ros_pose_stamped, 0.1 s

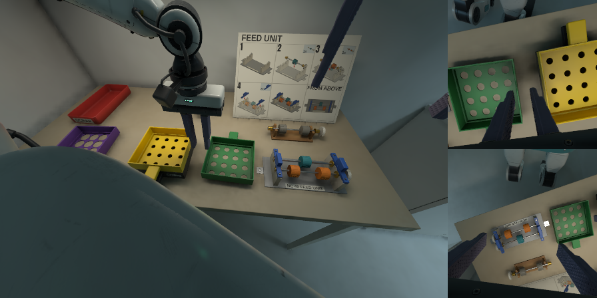R 403 -27 305, 0 0 -100, 0 100 0, 128. L 340 252 90, -1 1 -100, -41 91 1, 28. Camera 135 41 407, 54 34 -77, 54 -84 0
right_pose: {position: {x: 0.4026, y: -0.0273, z: 0.3054}, orientation: {x: 0.000, y: 1.000, z: 0.000, w: 0.001}}
right_gripper: {position: 0.1280}
left_pose: {position: {x: 0.3403, y: 0.2516, z: 0.0905}, orientation: {x: 0.211, y: -0.978, z: -0.003, w: 0.002}}
left_gripper: {position: 0.0282}

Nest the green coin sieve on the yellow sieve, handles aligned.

right_pose: {position: {x: 0.4024, y: -0.0272, z: 0.3056}, orientation: {x: 0.000, y: 1.000, z: 0.000, w: 0.000}}
left_pose: {position: {x: 0.3523, y: 0.2451, z: 0.0862}, orientation: {x: 0.207, y: -0.978, z: -0.001, w: 0.000}}
